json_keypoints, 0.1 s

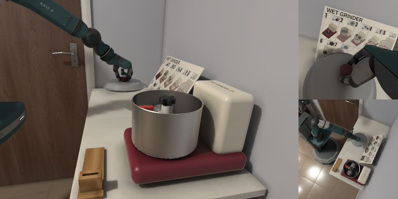R 567 232 950, 6 43 -90, 99 -15 0, 12, tips 15 28 124, 16 65 125, 6 45 63. Base. Camera 556 -629 1149, 15 93 -33, 99 -14 4
{"arm": {"points": [559.8, 180.8, 1058.6, 551.6, 234.3, 950.3, 583.3, 229.5, 950.3], "thumb": [15.0, 28.0, 123.9], "index": [15.9, 65.5, 124.9], "middle": [6.3, 44.8, 62.6]}, "base": [0.0, 0.0, 0.000]}

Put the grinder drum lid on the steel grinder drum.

{"arm": {"points": [570.6, 132.5, 1087.4, 573.2, 185.1, 979.1, 592.6, 180.4, 979.2], "thumb": [17.0, 45.3, 118.9], "index": [18.1, 48.3, 119.6], "middle": [6.3, 44.5, 63.2]}}
